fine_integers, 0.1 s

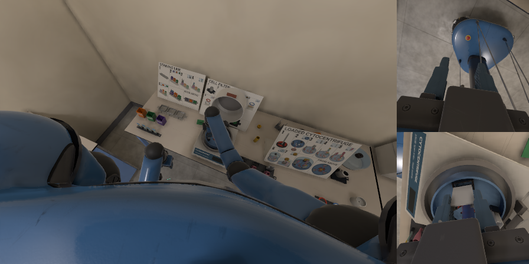R 510 28 168, 0 0 -100, 94 33 0, 34. L 236 223 221, 0 0 -100, 6 -100 0, 44. Base. Camera 93 13 955, 46 10 -88, 20 -98 0
51027,2754,16778,-18177,-25596,36,3442,23575,22297,22100,31397,944,-63,4388,0,0,0

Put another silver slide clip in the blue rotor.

51026,2813,16548,-18269,-25605,36,2797,23583,22317,22092,31396,943,-63,4388,0,12,1
